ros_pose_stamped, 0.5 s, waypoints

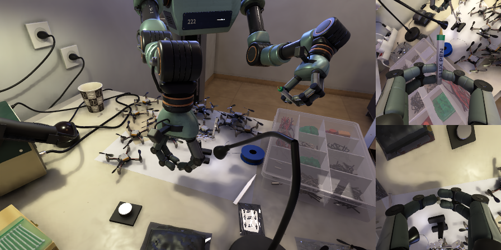R 688 -346 793, 9 -8 -99, -77 -64 -2, 3, tips 0 -12 129, 12 7 130, -12 9 131. L 651 3 868, 32 -70 -64, -92 -6 -40, 6, tips 0 13 128, 12 -10 130, -12 -10 129. Camera 1019 -450 1134, -78 31 -55, 37 93 -1
right_pose: {position: {x: 0.6884, y: -0.3455, z: 0.7927}, orientation: {x: 0.903, y: -0.426, z: 0.059, w: 0.017}}
right_gripper: {position: 0.0025}
right_thumb: {thumb_x: 0.0000, thumb_y: -0.0116, thumb_z: 0.1293}
right_index: {index_x: 0.0115, index_y: 0.0069, index_z: 0.1297}
right_middle: {middle_x: -0.0115, middle_y: 0.0092, middle_z: 0.1307}
left_pose: {position: {x: 0.6511, y: 0.0029, z: 0.8683}, orientation: {x: 0.604, y: -0.674, z: 0.406, w: 0.124}}
left_gripper: {position: 0.0056}
left_thumb: {thumb_x: 0.0000, thumb_y: 0.0130, thumb_z: 0.1285}
left_index: {index_x: 0.0115, index_y: -0.0099, index_z: 0.1304}
left_middle: {middle_x: -0.0115, middle_y: -0.0096, middle_z: 0.1295}

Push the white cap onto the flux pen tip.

right_pose: {position: {x: 0.7035, y: -0.3083, z: 0.8427}, orientation: {x: 0.934, y: -0.318, z: 0.112, w: -0.119}}
right_gripper: {position: 0.0000}
right_thumb: {thumb_x: 0.0000, thumb_y: -0.0102, thumb_z: 0.1283}
right_index: {index_x: 0.0115, index_y: 0.0074, index_z: 0.1305}
right_middle: {middle_x: -0.0115, middle_y: 0.0068, middle_z: 0.1295}
left_pose: {position: {x: 0.6510, y: 0.0034, z: 0.8675}, orientation: {x: 0.605, y: -0.674, z: 0.405, w: 0.124}}
left_gripper: {position: 0.0000}
left_thumb: {thumb_x: 0.0000, thumb_y: -0.0015, thumb_z: 0.1195}
left_index: {index_x: 0.0115, index_y: 0.0020, index_z: 0.1237}
left_middle: {middle_x: -0.0115, middle_y: 0.0032, middle_z: 0.1208}
